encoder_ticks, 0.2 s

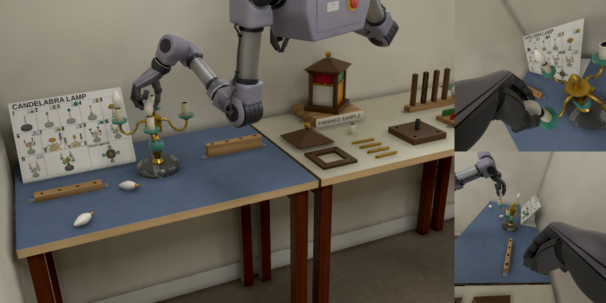R joints 4 47 129 83 -83 -6, 395 -256 376, -21 25 -94, 66 75 5, 0, tips 15 41 124, 21 52 125, 5 49 125, -12 41 60, -27 39 55. L joints 0 2 122 -21 -93 36, 427 347 293, 0 0 -100, -75 -67 0, 29, tips 15 -24 124, 22 -68 125, 5 -68 126, -11 -40 66, -27 -38 59. Torso joints 710. Base. Camera -1017 1212 831, 71 -58 -40, -65 -76 -5
2093,2586,3512,2990,1105,1980,0,15,41,124,21,52,125,5,49,125,-12,41,60,-27,39,55,2052,2076,3432,1805,993,2454,29,15,-24,124,22,-68,125,5,-68,126,-11,-40,66,-27,-38,59,710,0,0,2048

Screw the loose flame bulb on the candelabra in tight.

2093,2586,3513,2989,1105,1980,0,16,45,123,21,49,124,5,49,124,-11,41,60,-27,39,55,2043,2092,3443,1838,1000,2431,13,15,-33,122,22,-66,124,5,-65,124,-11,-41,64,-27,-38,57,710,0,0,2048
